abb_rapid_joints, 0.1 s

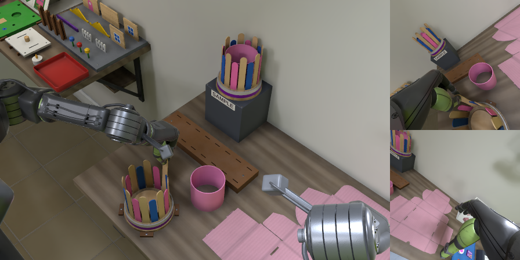R joints 91 66 -52 111 -101 98 -140, 453 -319 399, 0 0 -100, 100 0 0, 96, tips 15 -12 123, 21 106 124, 4 106 125, -13 107 122, -28 104 102. L joints 71 43 -76 113 42 -86 73, 507 154 163, -1 1 -100, -99 -11 0, 0, tips 15 -38 124, 17 -50 125, 7 -45 63, -10 -42 56, -22 -42 52. Torso joints 427. Base. Camera 72 -393 1015, 48 49 -73, 71 -70 0
T_ROB_R: MoveAbsJ [90.9,66.2,-52.4,111.3,-101.5,98.5,-140.4], vmax, fine, tool0;
T_ROB_R: g_MoveTo 96.0;
T_ROB_R: Set_thumb [15.0,-12.0,123.1];
T_ROB_R: Set_index [21.1,105.6,124.2];
T_ROB_R: Set_middle [4.0,106.3,125.3];
T_ROB_R: Set_ring [-12.5,106.7,121.6];
T_ROB_R: Set_little [-28.1,104.4,102.2];
T_ROB_L: MoveAbsJ [71.3,42.5,-76.3,113.1,42.2,-86.2,73.3], vmax, fine, tool0;
T_ROB_L: g_MoveTo 0.0;
T_ROB_L: Set_thumb [15.3,-38.4,123.8];
T_ROB_L: Set_index [17.0,-50.4,125.2];
T_ROB_L: Set_middle [6.6,-44.9,62.7];
T_ROB_L: Set_ring [-10.5,-42.1,56.4];
T_ROB_L: Set_little [-22.0,-41.7,51.5];
Set_torso [427.0];
Set_base [0.0,0.0,0.0];

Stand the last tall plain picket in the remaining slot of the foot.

T_ROB_L: MoveAbsJ [71.2,42.8,-76.3,113.1,42.2,-86.0,73.1], vmax, fine, tool0;
T_ROB_L: Set_thumb [16.3,-48.0,120.8];
T_ROB_L: Set_index [18.5,-41.7,122.2];
T_ROB_L: Set_middle [6.6,-45.0,62.6];
T_ROB_L: Set_ring [-10.7,-42.3,56.3];
T_ROB_L: Set_little [-21.3,-40.8,52.2];
Set_base [0.0,0.1,0.0];
